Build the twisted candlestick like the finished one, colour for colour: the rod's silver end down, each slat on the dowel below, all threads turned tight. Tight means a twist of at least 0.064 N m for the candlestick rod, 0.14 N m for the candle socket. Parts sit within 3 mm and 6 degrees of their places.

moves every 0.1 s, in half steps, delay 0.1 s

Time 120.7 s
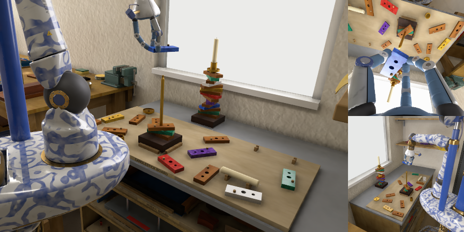C521 R487531490516598510442501581025t500457649i507505647m492504647e417473428

R499566502498498496500
R500570500498498496500
R500566500
R500558500498500499500e507500507
R500548500
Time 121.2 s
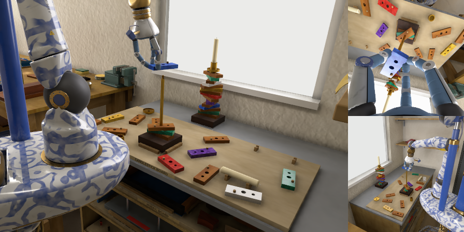C521 R487546490518598508441504580025t500457649i507505647m492504647e418473428

R500532500
R500518500
hold
hold
hold
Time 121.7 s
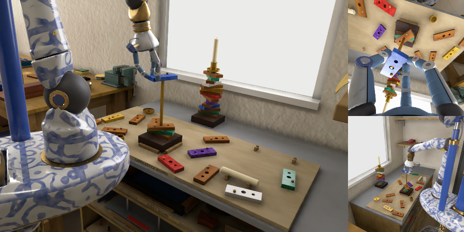C521 R487554490519598508441505580025t500457649i507505647m492504647e420472429

R500508500499500502500
R500518500
R503536499499500502500
R501552498
R500566500499500502500
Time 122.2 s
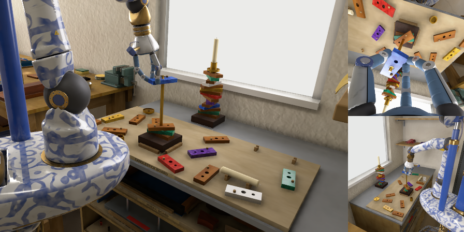C521 R487559490517598507441505580025t500457649i507505647m492504647e423472430

R500574500
R502580501499500502500
R501580498
R503578499
R502574501500500500500
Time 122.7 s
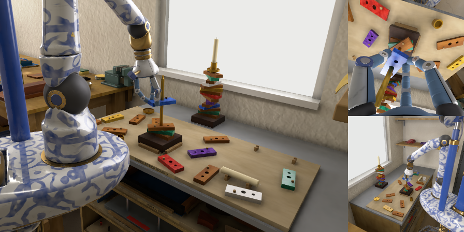C521 R488579490516599505441505580025t500457649i507505647m492504647e443470429

R501568503499500502500
R499556502
R499538502
R501524498
R500514500501500498500
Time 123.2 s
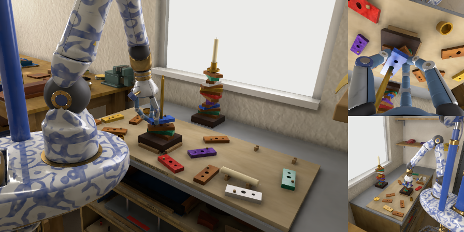C521 R487595490515599505440505580025t500456649i507505647m492504647e467474431

R500512500502502497500
R500510500502504497500
R500508500502504497500
R500504500
hold
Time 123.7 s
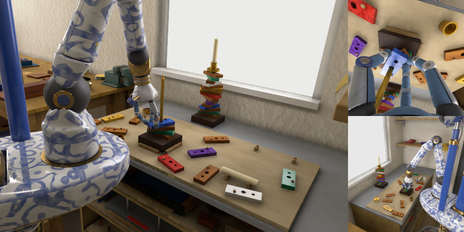C521 R487598490517598506442505582025t500456649i507505647m492504647e468475434

hold
Rt500510499i500499500m501500500
Rt500501500i500500501m501500500
Rt500499500i501500500m499500500
Rt500498500i502500500m498499500
Rt500498499m497500499
R500498500t500498500i503501500m497501500
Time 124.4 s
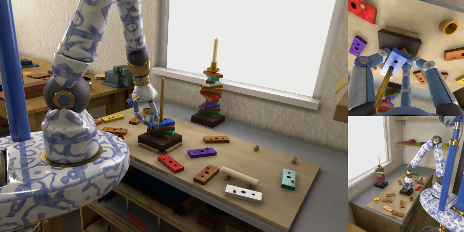C521 R487598490518598506442505582029t500453649i508506647m491505647e468475434

R495490497t500495499i514506500m487507500
R485480493t500492498i524512499m480511500
R463472488500498500500t500489498i528515500m474515500
R438472489500496500500t500487499i525514500m475514500e425480483
R415490514502492501500t500487499i519511500m480512499e461490501
